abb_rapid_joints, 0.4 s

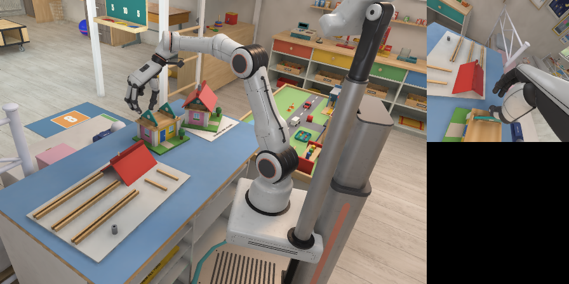R joints 32 25 76 11 91 -115, 633 -203 206, -1 1 -100, 67 74 0, 36, tips 21 38 176, 34 95 178, 9 95 178, -14 57 94, -30 56 84. Torso joints 393. Base. Camera 146 918 819, 13 -83 -53, -97 -21 9
MoveAbsJ [32.4,24.9,76.2,11.0,90.7,-115.2], vmax, fine, tool0;
g_MoveTo 35.6;
Set_thumb [21.5,38.2,176.4];
Set_index [33.6,94.8,177.5];
Set_middle [8.7,95.3,177.7];
Set_ring [-13.9,57.2,94.0];
Set_little [-29.9,55.6,84.5];
Set_torso [393.4];
Set_base [0.0,0.0,0.0];

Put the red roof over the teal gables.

MoveAbsJ [27.6,14.2,92.9,18.9,68.0,-93.4], vmax, fine, tool0;
g_MoveTo 35.3;
Set_index [33.1,94.3,177.8];
Set_middle [8.5,95.6,177.8];
Set_ring [-13.9,57.3,94.5];
Set_little [-29.6,55.6,84.5];
Set_base [0.0,0.2,0.0];
